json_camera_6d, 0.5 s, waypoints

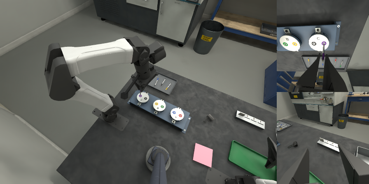R 542 179 489, -5 -65 76, 99 -15 -6, 75. L 11 -11 633, 17 39 90, -71 -59 39, 14. Camera 633, 0 -56 -83
{"right": {"position": [0.542, 0.179, 0.489], "rotation": [-0.157, -0.748, -0.645, 0.986, -0.152, -0.064], "gripper": 0.075}, "left": {"position": [0.011, -0.011, 0.633], "rotation": [-0.687, 0.706, -0.174, -0.706, -0.591, 0.390], "gripper": 0.014}}

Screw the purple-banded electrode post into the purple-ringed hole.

{"right": {"position": [0.542, 0.179, 0.489], "rotation": [-0.157, -0.748, -0.645, 0.986, -0.151, -0.065], "gripper": 0.075}, "left": {"position": [0.011, -0.010, 0.633], "rotation": [0.262, 0.915, -0.307, -0.962, 0.222, -0.157], "gripper": 0.014}}
